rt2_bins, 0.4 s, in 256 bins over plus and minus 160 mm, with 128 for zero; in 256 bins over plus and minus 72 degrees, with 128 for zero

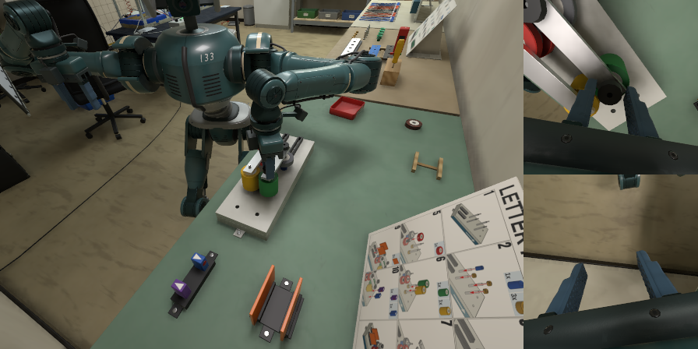R 289 -265 242, 0 1 -100, -1 100 1, 62. L 410 263 134, 0 0 -100, 95 30 0, 35. Base. Camera 844 310 542, -71 -10 -70, -10 99 -5

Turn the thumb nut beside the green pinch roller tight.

0 128 128 128 128 128 128 112 128 128 128 128 128 128 207 128 128 128
